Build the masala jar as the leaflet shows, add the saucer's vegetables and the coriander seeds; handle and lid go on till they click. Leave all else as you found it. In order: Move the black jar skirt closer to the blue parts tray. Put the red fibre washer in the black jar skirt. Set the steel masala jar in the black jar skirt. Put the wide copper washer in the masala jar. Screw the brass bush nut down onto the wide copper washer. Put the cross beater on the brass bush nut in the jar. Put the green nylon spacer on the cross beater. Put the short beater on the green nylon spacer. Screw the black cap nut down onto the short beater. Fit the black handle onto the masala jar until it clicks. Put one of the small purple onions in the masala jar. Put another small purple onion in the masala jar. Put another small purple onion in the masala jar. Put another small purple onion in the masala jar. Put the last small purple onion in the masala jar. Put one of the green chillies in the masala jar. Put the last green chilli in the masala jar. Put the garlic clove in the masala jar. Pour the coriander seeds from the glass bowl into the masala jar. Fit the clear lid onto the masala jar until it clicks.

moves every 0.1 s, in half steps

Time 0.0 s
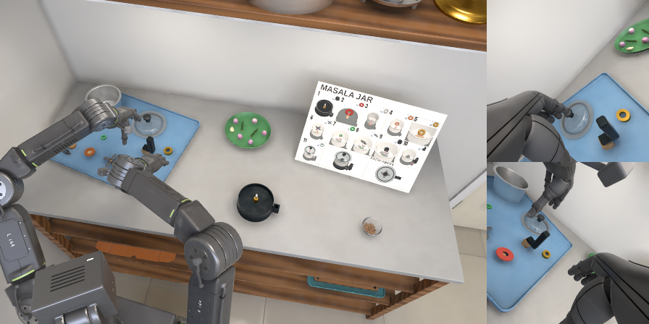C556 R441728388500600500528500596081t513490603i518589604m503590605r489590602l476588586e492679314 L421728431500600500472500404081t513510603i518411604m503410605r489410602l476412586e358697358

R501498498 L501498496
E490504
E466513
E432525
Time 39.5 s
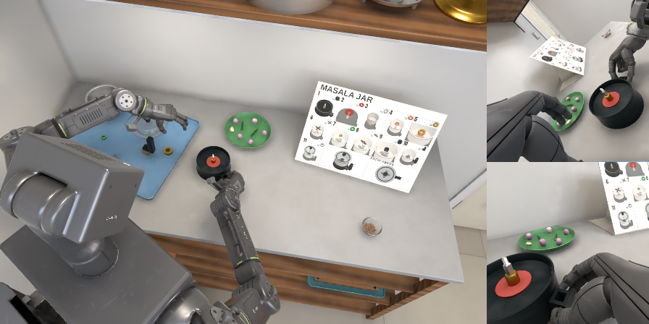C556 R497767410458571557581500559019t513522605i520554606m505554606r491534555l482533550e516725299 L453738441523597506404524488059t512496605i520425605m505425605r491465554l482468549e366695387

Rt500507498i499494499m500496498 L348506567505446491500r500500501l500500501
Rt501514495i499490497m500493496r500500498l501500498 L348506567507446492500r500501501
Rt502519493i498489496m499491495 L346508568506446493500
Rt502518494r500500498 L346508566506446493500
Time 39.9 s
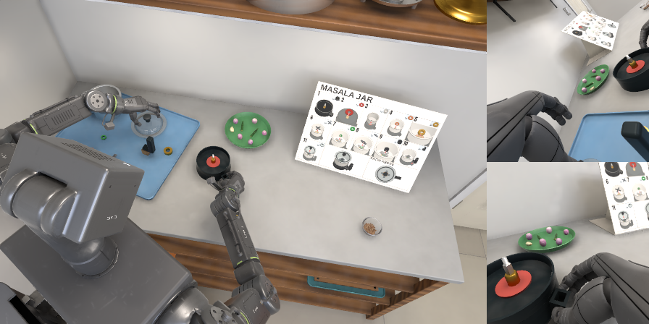C556 R497767410458571557581500559016t513524604i520552605m505552605r491534554l482533548e516725299 L426740453525595516414530458058t512496605i520425605m505425605r491466555l482468550e354688380

Rm499491496r500500498l501500498 L344508567506444493500e470508454
Rm500491497r500500498 L344508567506444493500e479514459
Rr500500498l500500498 L344508567505444491500e487516466
L344510567505444491500e494516478
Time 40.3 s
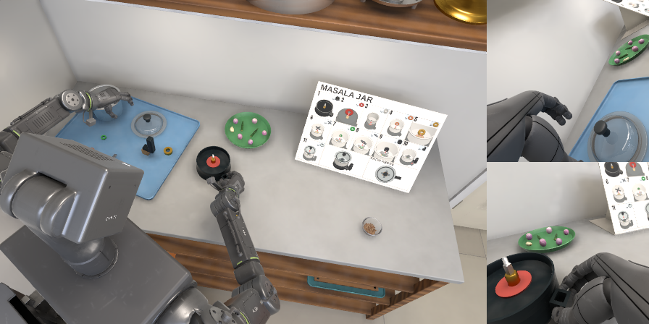C556 R497767410458571557581500559016t513524604i520552605m505552605r491534552l483533546e516725299 L405741463524594525429534439058t512496605i520425605m505425605r491466555l482468550e350690373

Rr500500498l500500498 L343510565506444493500
L348510563506444493500
L368508554506452493500
Rt501518494r500501498l500501499 L394506542505460496500
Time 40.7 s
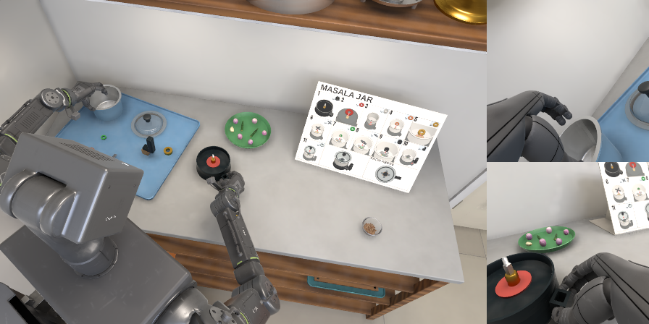C556 R497767410458571557581500559016t513523604i520552605m505552605r492534550l482533545e516725299 L379742475520592534453540421058t512496605i520425605m505425605r491466555l482468550e351693371

L432506525
L464502512502486499500
hold
Rr500501499l500501499
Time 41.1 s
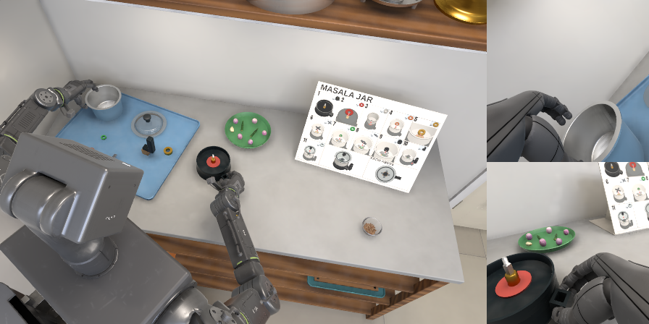C556 R497767410458571557581500559016t513524604i520552605m505552605r492535548l482534544e516725299 L373743478518591537460541418058t512496605i520425605m505425605r491466555l482468550e352694372

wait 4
R501498497
hold
hold
L502524490t500497500i500506500m500505500
L503550483
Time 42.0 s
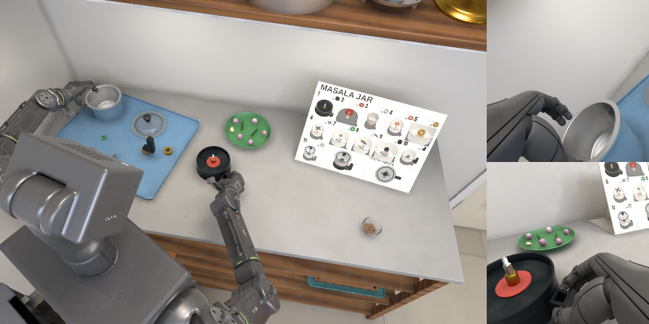C556 R497767410458571557581500559016t513523604i520552605m505552605r492536548l482535543e516725299 L373744478517591537461541418057t512496605i520426605m505426606r491466555l482468550e352695372

L502572481m500505500
L503576483t500497500i500505500m500505500
L504564489t500497500i500505500m500505500
L503546492i500505500m500505500
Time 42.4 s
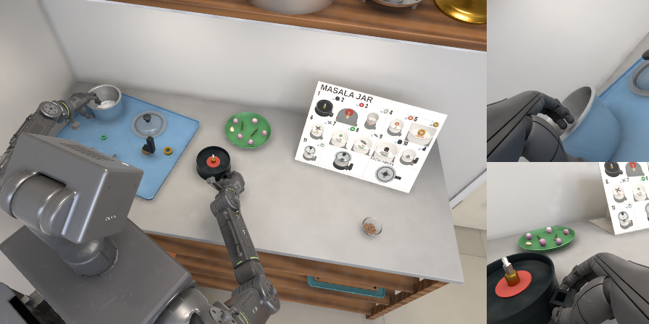C556 R497767410459571557581500559016t512523604i520552605m505552605r492536548l482535543e516725299 L373756476518591537461541418045t513492605i520435605m505434606r491466555l482468550e357703371

Lt500497500i500505500m500506500
Lt500497500i500505500m500506500
L501502497t500496500i500505500m500506500
Lt500495500i500505500m500506500
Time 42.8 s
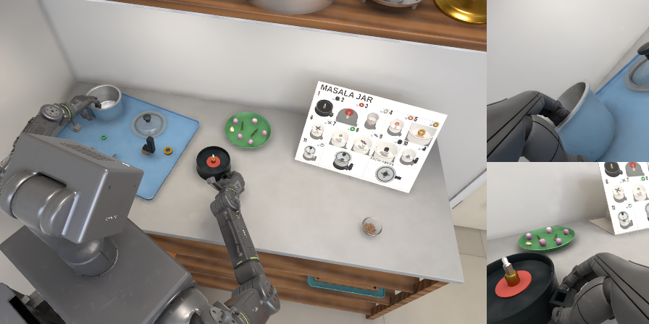C556 R497767410458571557581500559016t513523604i520552605m505552605r492536548l482535543e516725299 L373758476518591537461541418035t513489605i520440605m505441606r491466555l482468550e360705371

Lt500495500i500505500m500506500
Lt500495500i500505500m500506500
Lt500494500i500505500m500506500
Lt500494500i500505500m500506500
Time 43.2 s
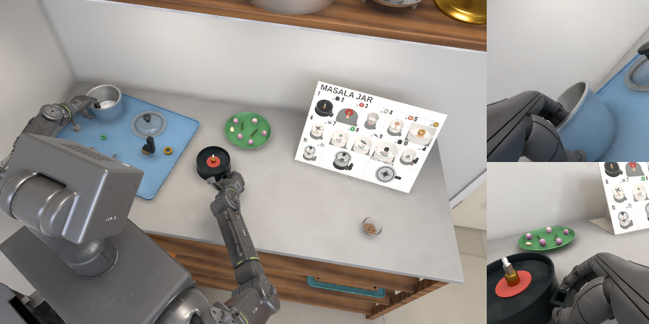C556 R497767410458571557581500559016t512523604i520552605m505552605r492536548l482535543e516725299 L373758476517591537461541418023t513482605i520446605m505448606r491466555l482468550e360705371

Lt500494500i500505500m500506500
Lt500494500i500505500m500506500
Lt500494500i500505500m500506500
Lt500493500i500505500m500506500
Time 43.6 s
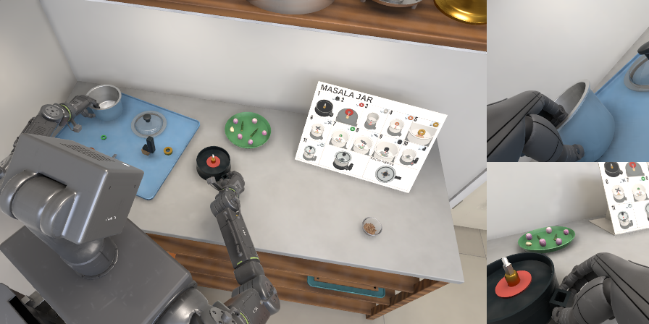C556 R497767410458571557581500559016t512523604i520552605m505552605r492536548l482535543e516725299 L373758476517591537461541418011t513476605i520451605m505453606r491466555l482468550e360705371

Lt500493500i500505500m500501499
Lt500493500i500505500
Lt500493500
Lt500493499i500501499
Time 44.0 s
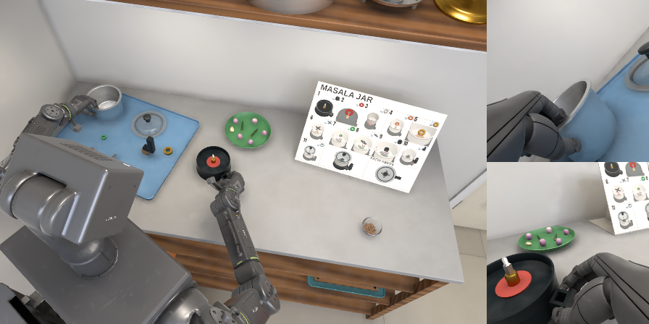C556 R497767410458571557581500559016t512523604i520552605m505552605r492536548l482535543e516725299 L373758476517591537461541418002t513469605i520455606m505454606r491466555l482468550e360705371

Lt500496499i499504499m500503499
Lt501492497i499506498m500505498r500500499l500499499
Lt501488495i498508497m499508496r500500498l501500498
Lt501487495i498508497r500500498
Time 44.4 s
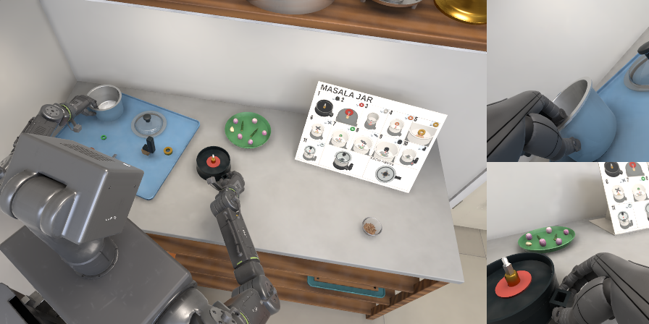C556 R497767410458571557581500559016t512523604i520552605m505552605r492536548l482535543e516725299 L373758476517591537461541418000t512468605i520457606m505455605r491466554l482467549e360705371

Li498506498m499506497r500500498l501499498
Lt502487495r500500498l501500498
Lr500500498
Lr500500498l500500498
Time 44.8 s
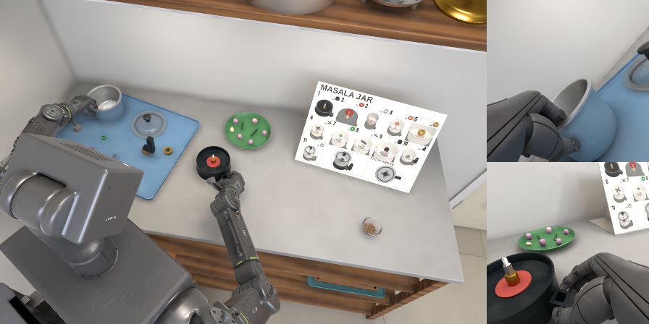C556 R497767410458571557581500559016t512523604i520552605m505552605r492536548l482535543e516725299 L373759476517591537460540418000t512468605i520457606m505455605r492466551l483467546e360705371

L501494497
L501478497r500500498l500500498e485484500
L501458497
L502428495r500499498l500499498
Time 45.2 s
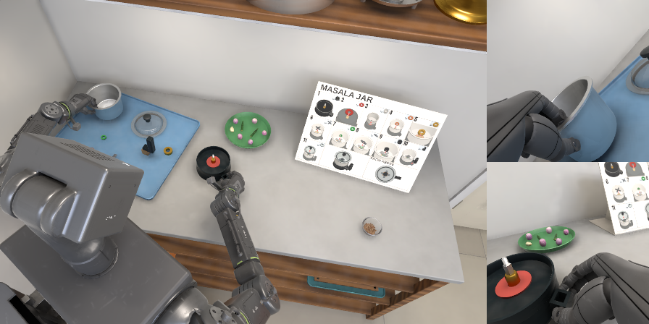C556 R497767410458571557581500559016t512523604i520552605m505552605r492536548l482535543e517725299 L373756476517592536460540417000t512468605i520457606m505455605r492466550l482467545e358703371

L513408490
L545412473500510500500
L580430454500520500500e456440485
L607450440500528500500r500499499l500499499e467452485
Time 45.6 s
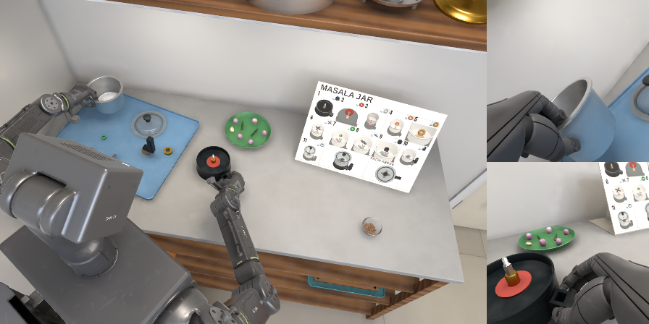C556 R497767410458571557581500559016t512523604i520552605m505552605r492536548l482535543e517725299 L380743472519592536456540420000t512468605i520457606m505455605r492465548l482466543e349693368

L619462432499532498500e475462489
L624468430501532497500e480464496
Ri499491498r500501499 L625470427499532498500
L625470427499532498500
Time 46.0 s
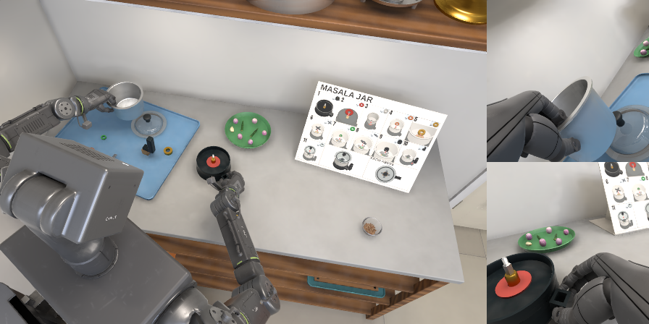C556 R497767410458571557581500559016t512523604i520552605m505552605r492536548l482535543e516725299 L397739463524592533445540427000t512468605i520457606m505455605r492464547l482465543e345685368

L625470427500534500500
R501498497 L625470427501534497500e503484516
L625470427499532498500e510508513
L625470427499532498500e515514517
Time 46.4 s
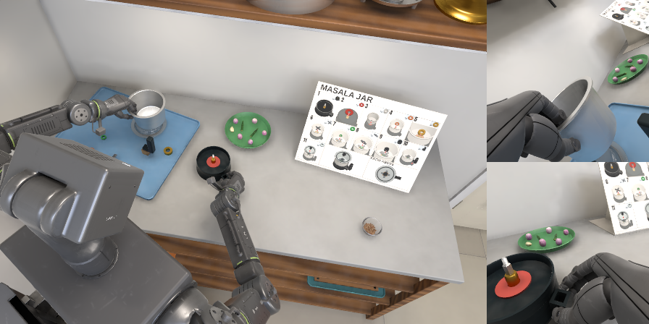C556 R497767410459571557581500559016t512523604i520552606m505552605r492536547l482535543e516725299 L419734451530592527431540439000t512468605i520457606m505455605r492464547l482465543e345681370

L626468429500532500500
L626468429502532499500
L624468430502532499500
L624470430502532499500
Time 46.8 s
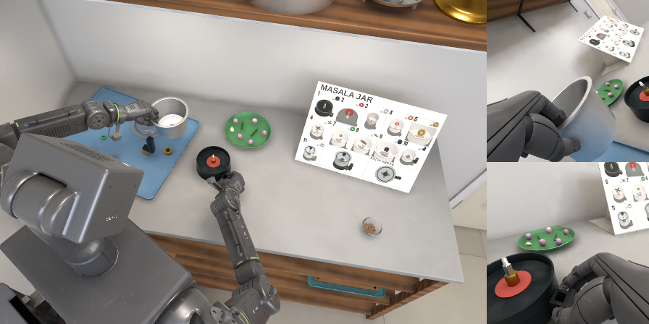C556 R497767410459571557581500559016t512523604i520552606m505552605r492536547l482535543e516725299 L436730441533592522423540450000t512468605i520457606m505455605r492464547l482465543e348682375

L624470430501532497500e540510550
L624468430501530497500
L622470431499530498500
L620482432500530500500
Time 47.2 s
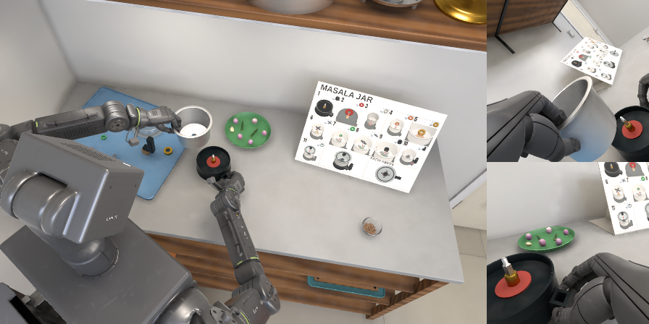C556 R497767410459571557581500559016t512523604i520552606m505552605r492536547l482535543e516725299 L458726429537592515415540465000t512468605i520457606m505455605r492464547l482465543e355686382

L614498437502530499500
L585532455502524499500
L551560472
L522556486
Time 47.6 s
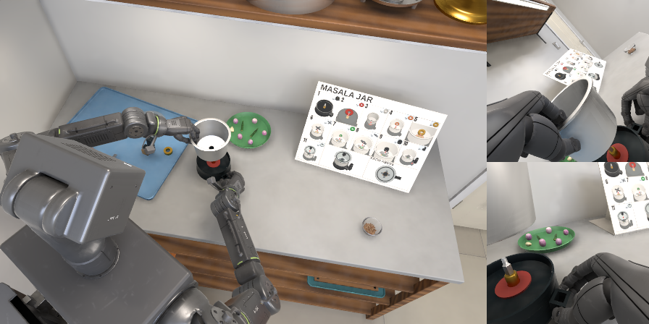C556 R497767410459571557581500559016t512523604i520552606m505552605r492536547l482535543e516725299 L471732422538592511412540475000t512468605i520457606m505455605r492464547l482465543e364697385

L507536492
hold
hold
hold
